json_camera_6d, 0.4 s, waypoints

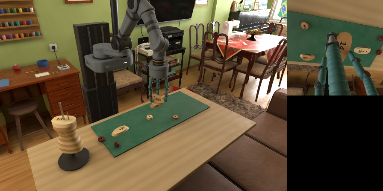R 82 11 1039, 2 87 49, -2 49 -87, 76. Base. Camera 1526, -1 -87 -49
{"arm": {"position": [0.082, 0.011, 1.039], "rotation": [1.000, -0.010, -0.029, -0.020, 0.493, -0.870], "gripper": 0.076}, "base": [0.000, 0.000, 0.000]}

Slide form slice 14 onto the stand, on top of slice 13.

{"arm": {"position": [-0.007, 0.010, 0.961], "rotation": [0.874, 0.232, -0.427, -0.485, 0.448, -0.750], "gripper": 0.066}, "base": [0.000, 0.000, 0.000]}
